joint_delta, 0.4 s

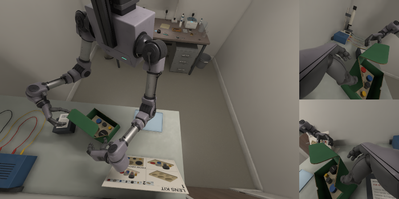R joints 20 12 90 71 -90 -1, 501 -144 212, -43 67 -61, 85 52 -2, 63, tips 15 9 124, 24 88 126, 5 88 125, -14 88 122, -37 88 109. L joints 21 12 88 71 -92 -2, 504 145 212, -44 -66 -61, -84 54 3, 61, tips 15 -10 124, 24 -83 125, 5 -88 125, -14 -88 122, -36 -84 110. Torso joints 739. Base. Camera 468 428 938, -47 -22 -86, -52 85 7

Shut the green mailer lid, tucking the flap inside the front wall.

R481471537471497518491t500504500i500493500m500493500r500493500l501493500 L479473537474498517492t500496500i500503500m500507500r500507500l501503500 B500500500
